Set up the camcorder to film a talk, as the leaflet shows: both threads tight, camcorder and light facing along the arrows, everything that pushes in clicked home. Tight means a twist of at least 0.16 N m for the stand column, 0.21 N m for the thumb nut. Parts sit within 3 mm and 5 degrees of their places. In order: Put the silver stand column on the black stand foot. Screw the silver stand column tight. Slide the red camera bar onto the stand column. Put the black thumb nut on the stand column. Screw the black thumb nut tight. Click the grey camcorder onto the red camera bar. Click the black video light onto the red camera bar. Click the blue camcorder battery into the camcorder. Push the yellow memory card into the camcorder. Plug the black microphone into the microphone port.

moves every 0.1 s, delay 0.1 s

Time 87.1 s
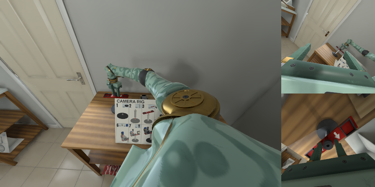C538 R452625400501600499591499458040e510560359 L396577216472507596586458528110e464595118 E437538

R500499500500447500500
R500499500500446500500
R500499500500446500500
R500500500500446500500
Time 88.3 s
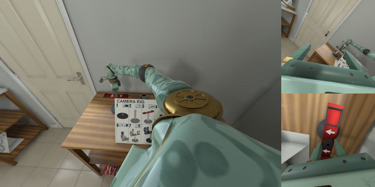C538 R452625400501600499455501589040e510555360 L396577216472507596586458528110e464595118 E437538

R501499500500481500500
R500499500
R500500500500500500500
R500500500500500500460
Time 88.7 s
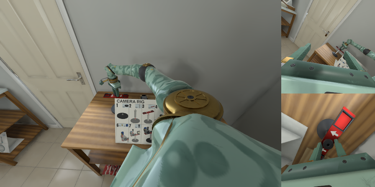C538 R452624400501600499432501574040e510554360 L396577216472507596586458528110e464595118 E437538

hold
hold
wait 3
R500500499500523500500
R500500499500546500500
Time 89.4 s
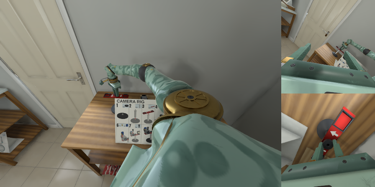C538 R452625400501600499432501573031e510555360 L396577216472507596586458528110e464595118 E437538

R500500499500553500500e502506499
R500500500500553500500
R500499500500553501500
R500499500500554500500
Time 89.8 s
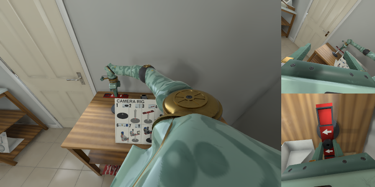C538 R452624400501600499501501600031e510556360 L396576216472507596586458528110e464595118 E437538

R500499500500553500500
R500499500501554500500
R500499500500553500500
R500499501500553500500
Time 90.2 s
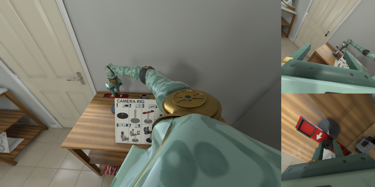C538 R452624400501600499575500566031e510558360 L396576216472507596586458528110e464595118 E437538

R500499501501553500500
R501499501501554500500
R501499501500554500500
R501499501500554500500
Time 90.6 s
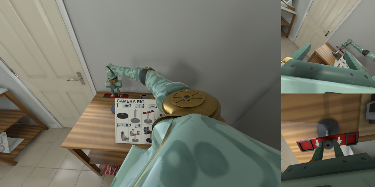C538 R452624400500600499600500491031e511559359 L396576216472507596586458528110e464595118 E437538

R501499501501554500500
R501499501500553500500
R501499501500553500500
R502499500500554500500
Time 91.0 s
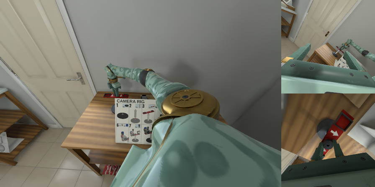C538 R452624400500600499561499421031e511561359 L396576216472507596586458528110e464595118 E437538

R502499500500554500500
R502499500500555500500e499508498
R502499500500554500500
R502499500500550500500
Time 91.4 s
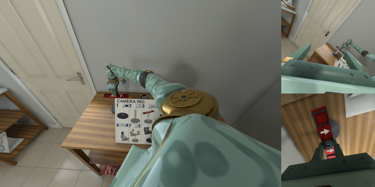C538 R452625400500600500483500401031e511564358 L396577216472507596586458528110e464595118 E437538

R502499500500530500500
R502499500500510500500
hold
hold
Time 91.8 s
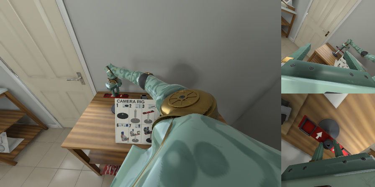C538 R452625400500600500439500421031e510565358 L396577216472507596586458528110e464595118 E437538

R501499500500500500500
hold
hold
hold
R501499500500500500500
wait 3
R501499500500500500510
R500499500500500500509
hold
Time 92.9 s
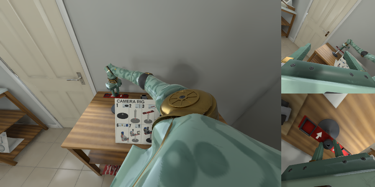C538 R452625400500600500438500421040e510565358 L396577216472507596586458528110e464595118 E437538

R500500499
R500500499500494500500
R501500500500474500500
R501499500500455500500
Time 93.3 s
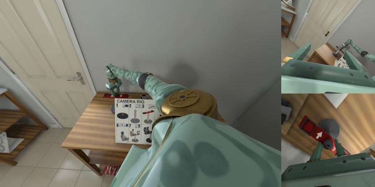C538 R452625400500600499441500419040e510565358 L396577216472507596586458528110e464595118 E437538

R501499499500447500500
R500499499500446500500
R500500500500447500500
R500500500500447500500
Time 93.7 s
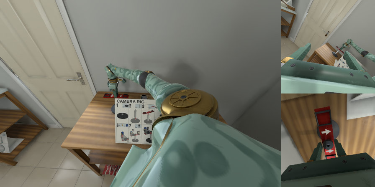C538 R452625400500600499513499401040e510563358 L396577216472507596586458528110e464595118 E437538

R501499500500447500500
R501499500500447500500
R500499500501446500500
R500500500500446500500
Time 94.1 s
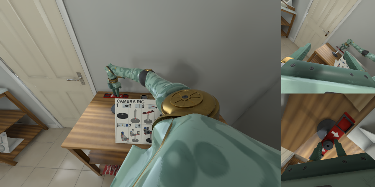C538 R452625400501600499581499442040e510561359 L396577216472507596586458528110e464595118 E437538

R500499500500447500500
R500500500500447500500
R500500499500447500500
R500499499500446500500
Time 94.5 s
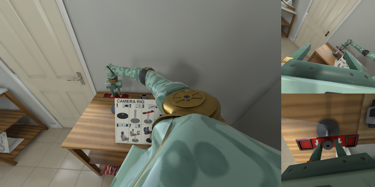C538 R452625400501600499598499520040e510559359 L396577216472507596586458528110e464595118 E437538

R501499500500446500500
R500499500500447500500
R500500500500447500500
R500500500500446500500
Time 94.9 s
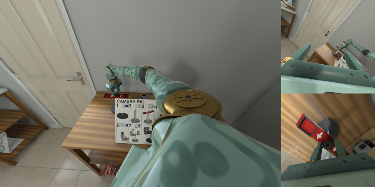C538 R452625400501600499552500586040e510557360 L396577216472507596586458528110e464595118 E437538

R500499500500447500500
R501499500499447500500
R501500500499446500500
R500500500500453500500
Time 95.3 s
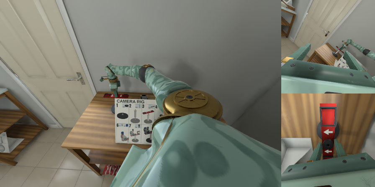C538 R452625400501600499471501596040e510555360 L396577216472507596586458528110e464595118 E437538

R500499499500472500500
hold
hold
R500500500500500500460
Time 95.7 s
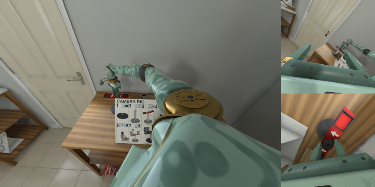C538 R452625400501600499432501573040e510555360 L396577216472507596586458528110e464595118 E437538

hold
hold
hold
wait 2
R500500500500523500500
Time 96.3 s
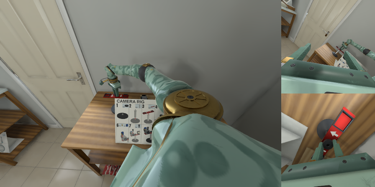C538 R452625400501600499432501573031e510555360 L396577216472507596586458528110e464595118 E437538

R500500500500546500500
R500500500500553500500
R500500500500554500500
R500500500500554500500
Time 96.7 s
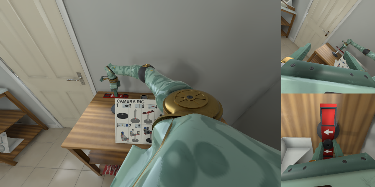C538 R452625400501600499491501600031e509556360 L396577216472507596586458528110e464595118 E437538

R500500500501554500500
R500500500501554500500
R500500500500553500500e502508498
R500500500500553500500
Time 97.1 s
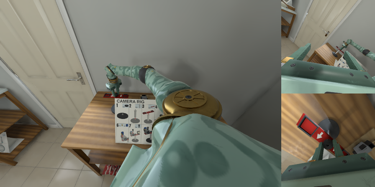C538 R452625400501600499567500574031e510557360 L396577216472507596586458528110e464595118 E437538

R500500500500553500500
R501500500500554500500
R501500500500554500500
R501500500500554500500
